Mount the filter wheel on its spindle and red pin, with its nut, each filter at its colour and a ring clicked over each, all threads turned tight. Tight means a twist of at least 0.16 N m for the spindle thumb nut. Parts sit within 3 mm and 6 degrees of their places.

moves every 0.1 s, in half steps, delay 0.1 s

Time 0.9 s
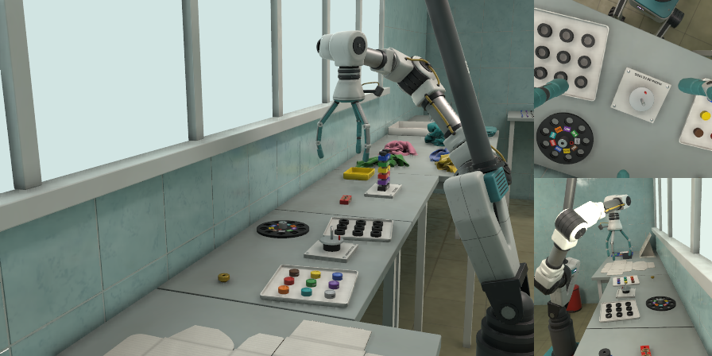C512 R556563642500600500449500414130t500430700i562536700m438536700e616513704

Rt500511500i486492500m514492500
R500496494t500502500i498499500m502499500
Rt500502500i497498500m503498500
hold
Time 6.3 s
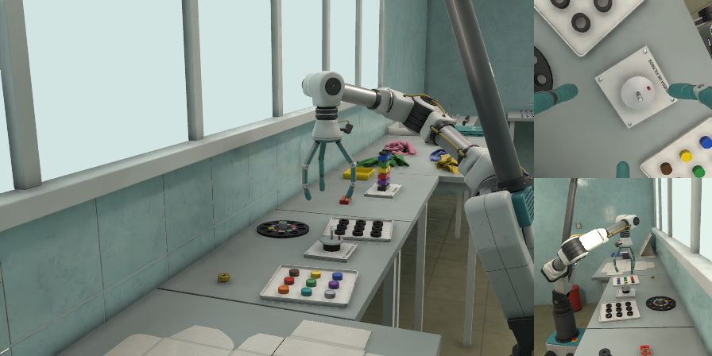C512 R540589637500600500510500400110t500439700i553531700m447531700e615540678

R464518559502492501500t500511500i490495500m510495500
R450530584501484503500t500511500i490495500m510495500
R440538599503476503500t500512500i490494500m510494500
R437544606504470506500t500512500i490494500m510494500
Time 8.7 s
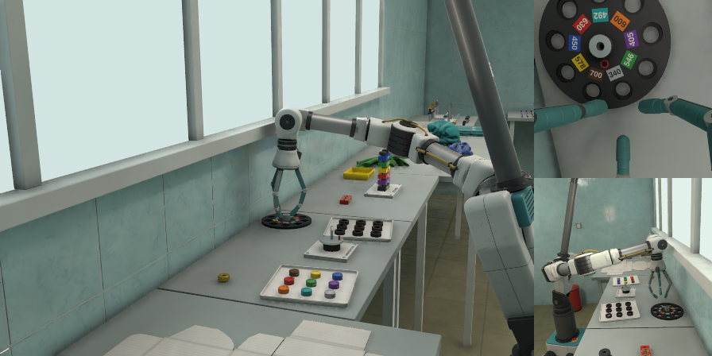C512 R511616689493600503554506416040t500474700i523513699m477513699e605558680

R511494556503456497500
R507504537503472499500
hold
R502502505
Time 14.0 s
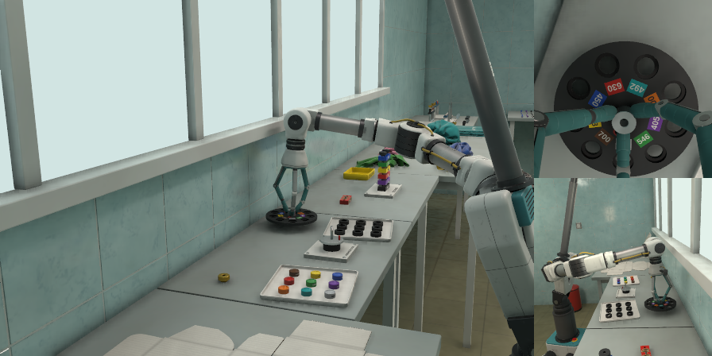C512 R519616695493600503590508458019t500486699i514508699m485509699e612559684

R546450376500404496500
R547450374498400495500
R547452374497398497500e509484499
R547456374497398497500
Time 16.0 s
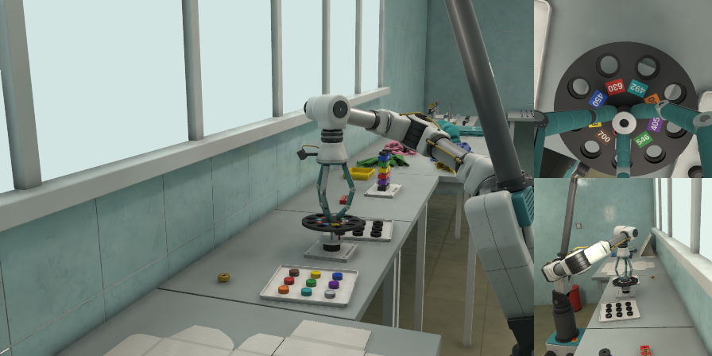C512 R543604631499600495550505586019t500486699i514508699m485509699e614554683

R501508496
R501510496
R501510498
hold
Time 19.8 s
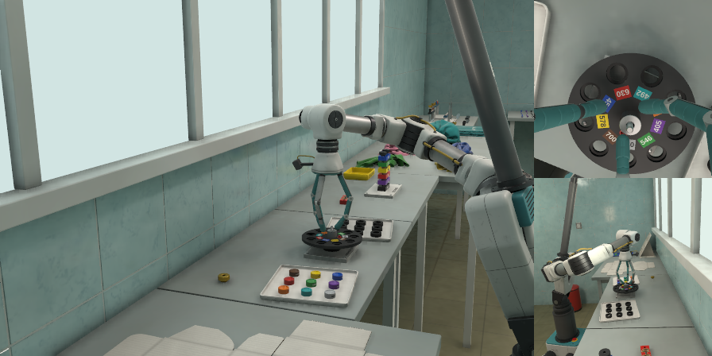C512 R538609628499600495548505588040t500473699i522513700m478513699e609555681

R397484423507458509500
R397496423509450510500
R398504421509446510500
R397510423509446510500
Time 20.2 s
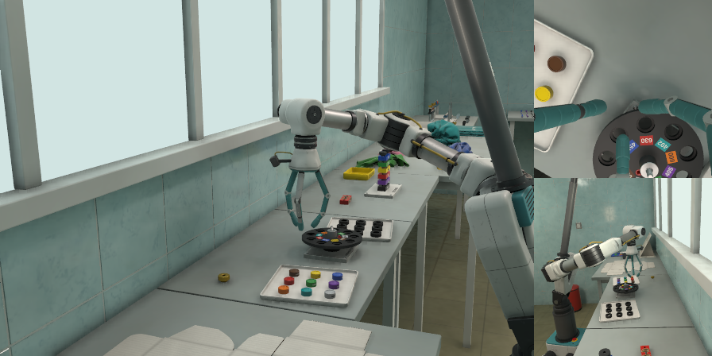C512 R521605616497600498527503596040t500473699i522513700m478513699e593551669

R399514424509446510500
R399516424512446509500
R399522424512446509500
R399524422512446509500
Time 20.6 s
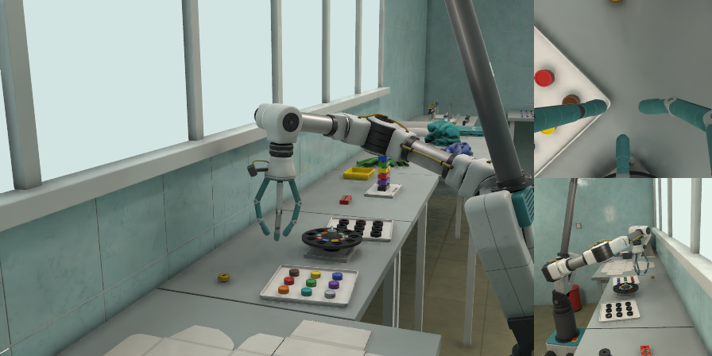C512 R503607603492600502495498600040t500473699i522513700m478513699e578552654

R401530425510452508500
R404534428510458506500
R412538434509470505500
R426538443507480505500
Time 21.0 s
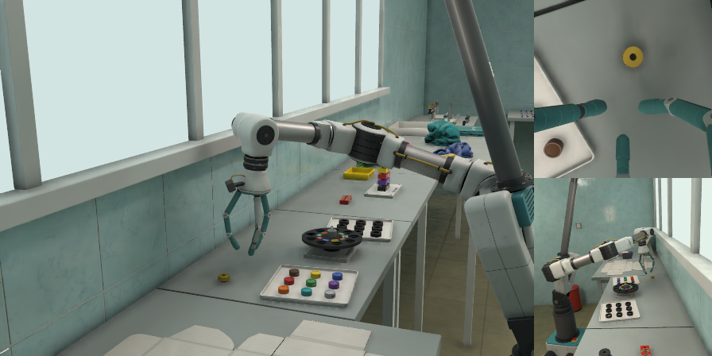C512 R485612591488599505466492594040t500473699i522513700m478513699e567555636

R447534460503490503500
R470530478501494503500
R487518490
hold
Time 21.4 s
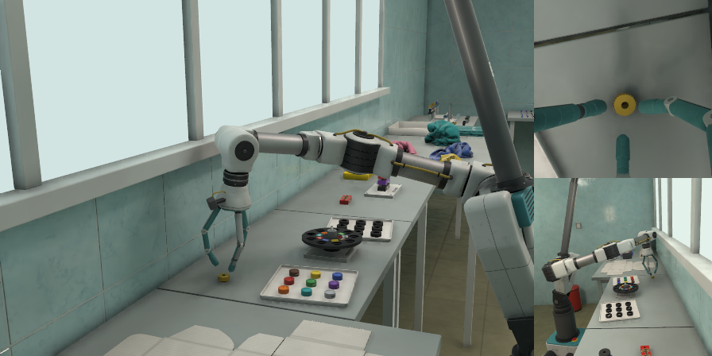C512 R474619583487599506458489590040t500473699i522513700m478513699e561559623

hold
hold
hold
hold
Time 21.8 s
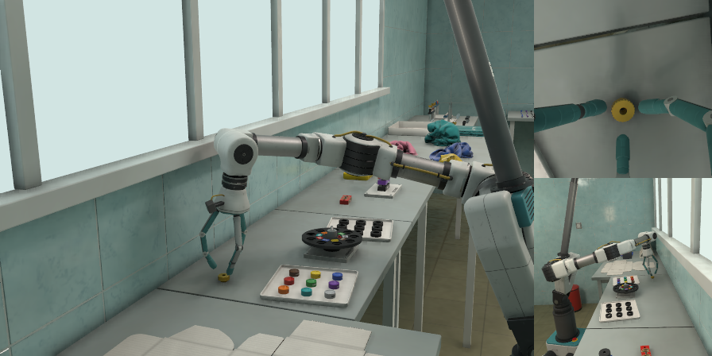C512 R473620583486599506457488590040t500473699i522513700m478513699e561559622

hold
R503498499
R504498500
hold
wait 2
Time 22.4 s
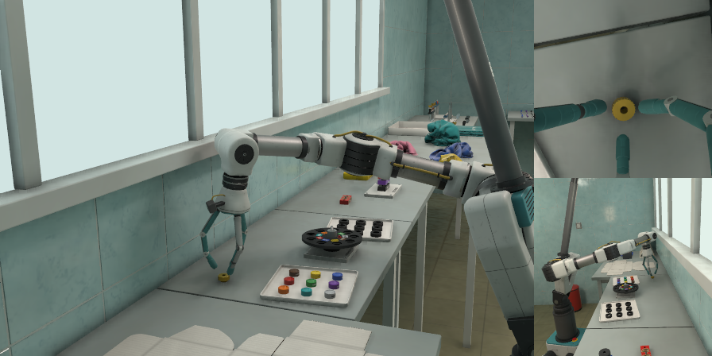C512 R473620583486599506457488590040t500473699i522513700m478513699e561559623

R498512499
R496526499t500502501i497498500m502499500
R494534498t500504501i496497500m504498500
R496530499t500504500m504498500
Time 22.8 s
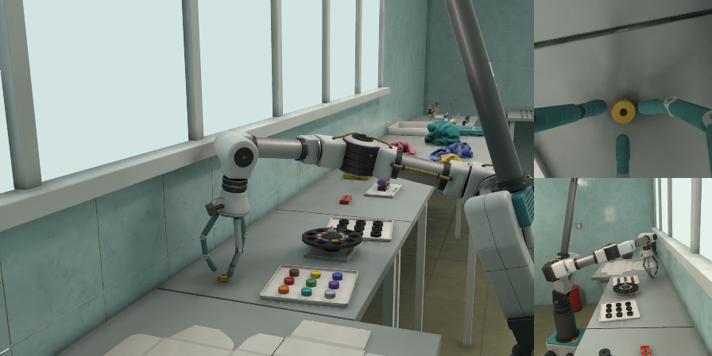C512 R473623583486599506457488590037t500474700i521512700m479512699e561560623

R498518499i497498499m503499499
R500510500t500509497i489494496m511494496
R503504499t500502499i497498499m503498499
R506500496499500497500t500507498i491495497m508495498
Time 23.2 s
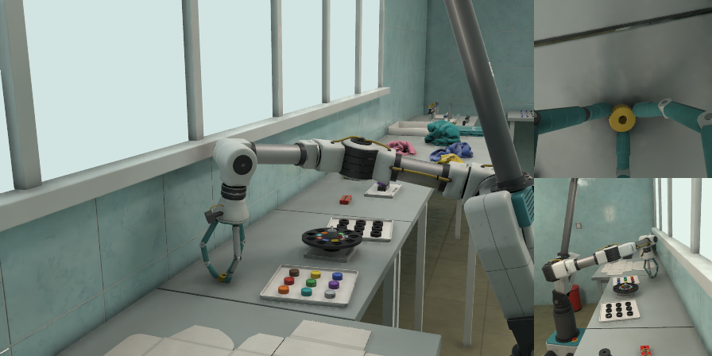C512 R472626583486599506457488590024t500481698i516509698m485509698e560562623

R514500492498500495500t500508498i488494497m511494497
R520500488497500492500t500509498i487493496m512493496
R527498487495500490500t500507498i488494496m510494496
R534498485494500487500i489494496m509494497
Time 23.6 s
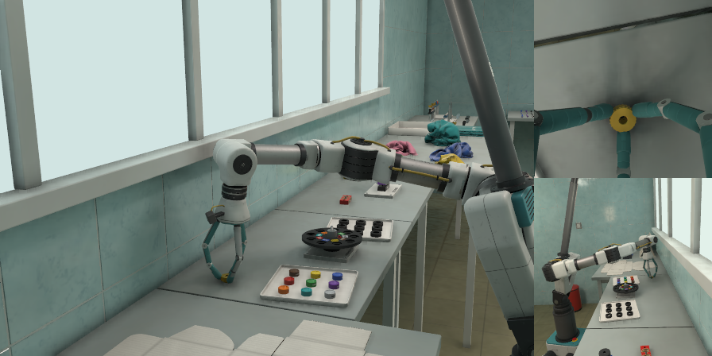C512 R474626582489599505457491590023t500482698i516509698m485509698e560563623

R534498485495500485500t500504499i491496498m507495498
R528500487496500488500t500503499i493497498m506496498
R521500489497500490500m505496499
R514500492t500502500i494497499m505497499
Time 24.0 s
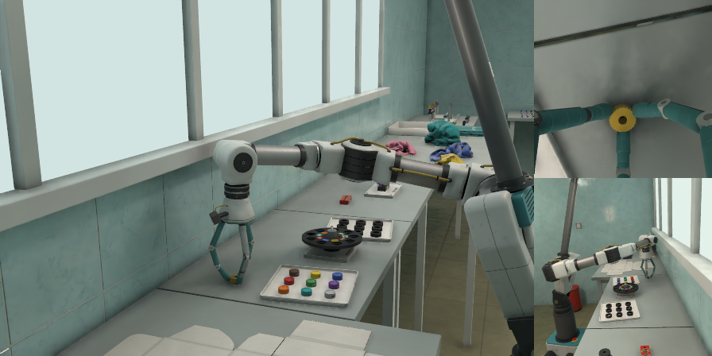C512 R480626580496600502456497590023t500481698i515509698m485509698e560563623

hold
hold
Rt500502500i496498499m504498499
Rt500507497i489494496m510494496
R503500497t500515495i480489492m519489492
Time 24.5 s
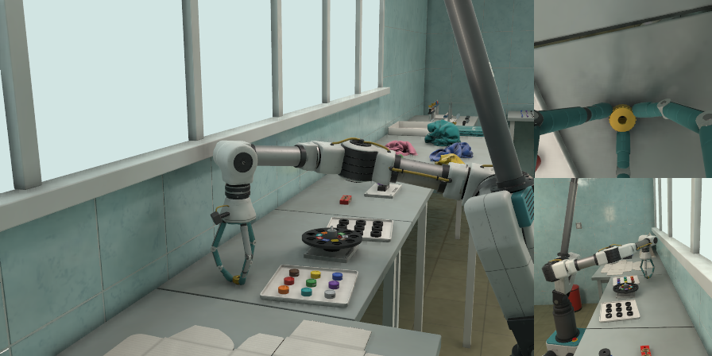C512 R481626580498600501456498590024t500481699i516509699m485509699e560564623

Rt500519493i475486489m524486489
Ri475486489
Rm524486490
Rt500517494
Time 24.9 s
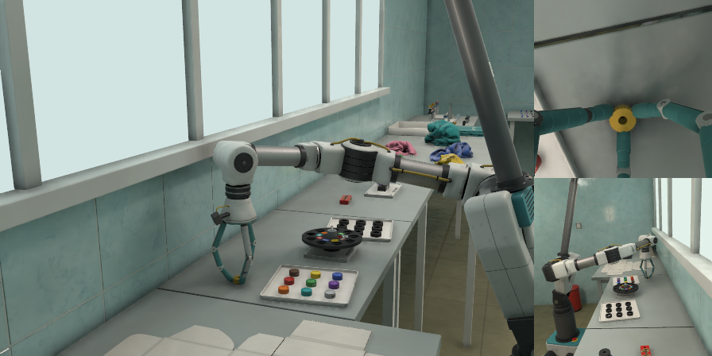C512 R481627579498600501456498590021t500483698i515508698m486509698e560564623

Ri475486489
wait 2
R511488504
R522474515
R547458538500492500500
R570448557500482500500
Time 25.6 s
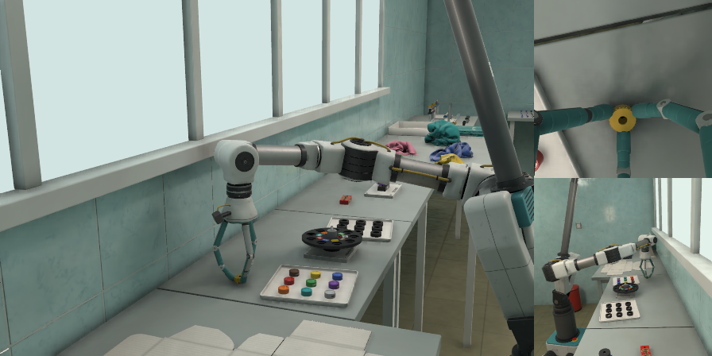C512 R482625580498600501456498590021t500483698i515508698m486509698e561563625

R588444571501462498500
R597444576501444498500e559474609
R598446579500430496500e564478605
R600450580500422496500
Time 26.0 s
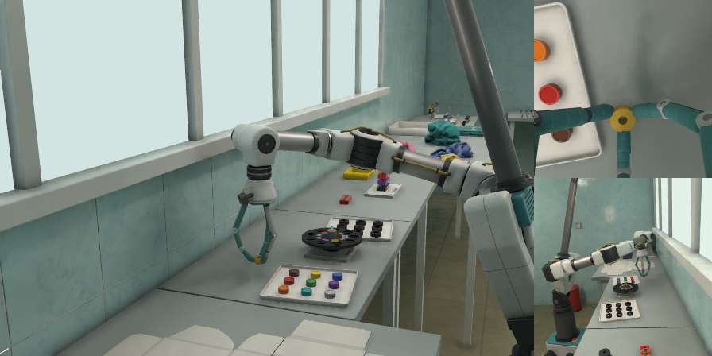C512 R496616591497600501440497580021t500483698i515508698m486509698e569558643

R600452580500418496500
R600456580501416496500
R600456580501416496500e584480582
R599460582501416496500e590478578
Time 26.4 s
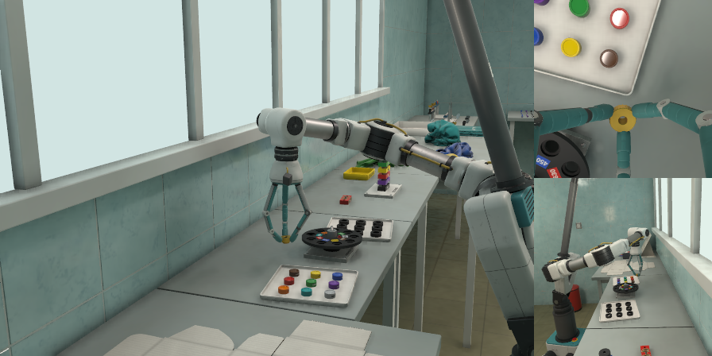C512 R513608606498600500410498544021t500483698i515508698m486509698e582555660

R601464582501420496500
R602472580501428496500
R595484576501446496500t500516495i474487489m524485489
R585494568501462498500
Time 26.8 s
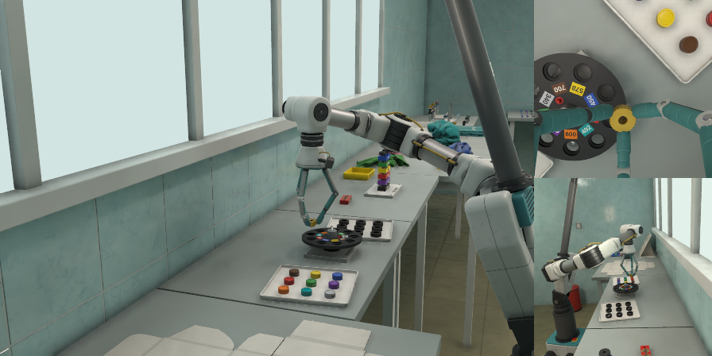C512 R530603620499600500400499497021t500483698i515508698m486509698e598553674

R561508547501480498500
R537516527
R516514508
R506506500
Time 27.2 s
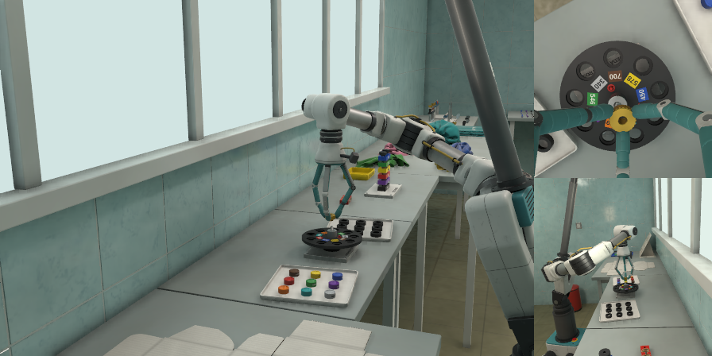C512 R542603630499600500402499480021t500482698i514509698m486508698e609557682

hold
hold
Ri475486489m525487489
hold
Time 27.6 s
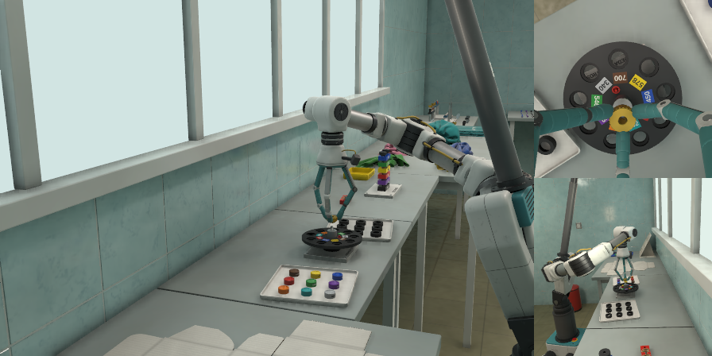C512 R543604631500600500402500480021t500482698i514509698m486508698e610557682

hold
R499498497
hold
hold
R500496496
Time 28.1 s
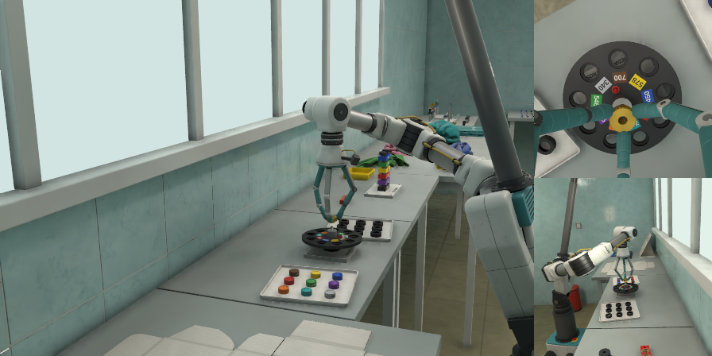C512 R543604631500600500402500480021t500482698i515508698m486509698e610557682

hold
hold
hold
R501504498
R501512498
